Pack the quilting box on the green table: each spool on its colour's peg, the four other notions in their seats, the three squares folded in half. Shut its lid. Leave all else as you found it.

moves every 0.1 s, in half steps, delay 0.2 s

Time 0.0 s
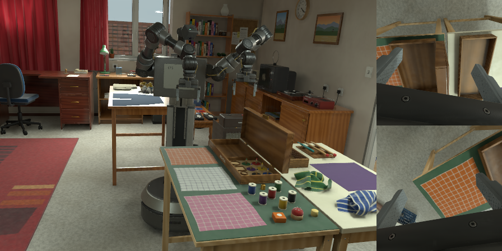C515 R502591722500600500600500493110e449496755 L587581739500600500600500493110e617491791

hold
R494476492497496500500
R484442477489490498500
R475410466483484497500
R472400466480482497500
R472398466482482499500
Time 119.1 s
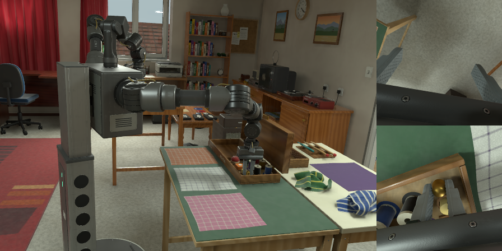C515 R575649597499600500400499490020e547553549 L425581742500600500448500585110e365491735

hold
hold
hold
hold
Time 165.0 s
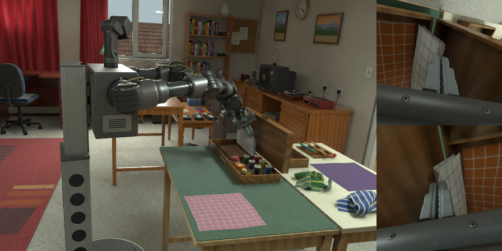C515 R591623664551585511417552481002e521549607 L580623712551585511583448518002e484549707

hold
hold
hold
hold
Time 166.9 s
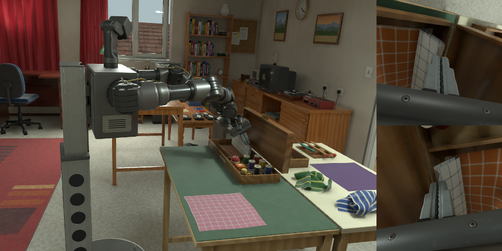C515 R585634663551585511417553481002e524554603 L574634710551585512583448518002e481552713

R468528494 L470526492
R470528492 L470528492
R470528492 L471528494
R470528492 L470528492
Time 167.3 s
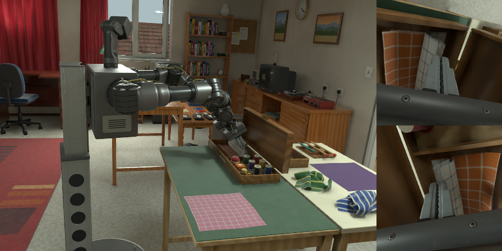C515 R579639662551585511417553481002e526555601 L568639709551585512583447518002e479553718

R470528492 L469526495
R470526492 L468526494
R469524491 L468524494
R470520492 L470520492
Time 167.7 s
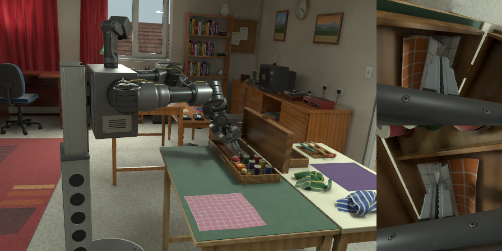C515 R573645660551585511417553481002e527558599 L562645708551585512583447518002e477555722

R474518494 L474516492
R479512495 L479512495
R485510496 L485510496
R490504497 L492506499
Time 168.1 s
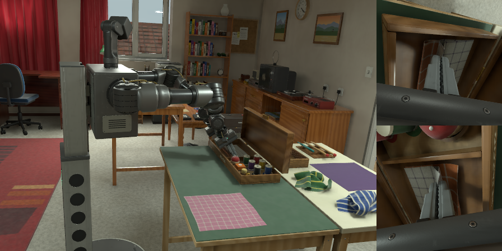C515 R567649659551585511417553481002e528560598 L557649707551585512583448518002e475557725

hold
hold
hold
R500500500500500500516 L499500498500500500516
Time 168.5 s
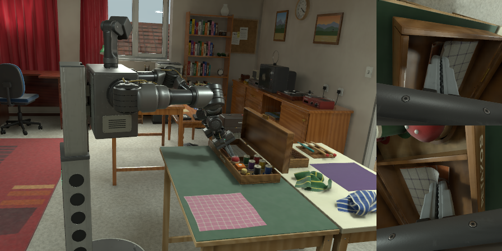C515 R565650659551585511417553481002e528560598 L555650706551585512583448518002e474557726

hold
hold
R500500500
hold
R497494500 L497494500
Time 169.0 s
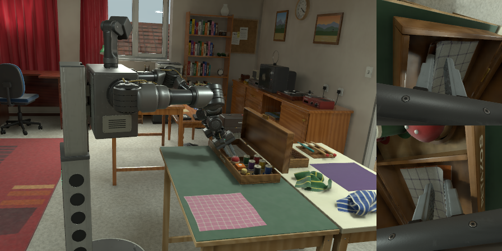C515 R565650659551585511417553481018e528560598 L555650706551585512583448518018e474557726

R493490498 L494490499
R490482497e502480499 L489482498
R486476495 L486476498
R482468496 L482466496
R476462495 L476462495
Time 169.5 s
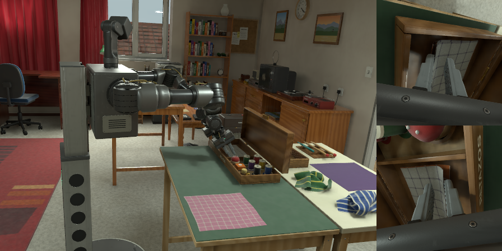C515 R565649658551585511417553481018e528559597 L554649706551585511583448518018e474556726

R471454494 L473454493
R468448494 L470450492
R468448494 L468448494e484452512
R471450494e498460497 L470450492e483454510
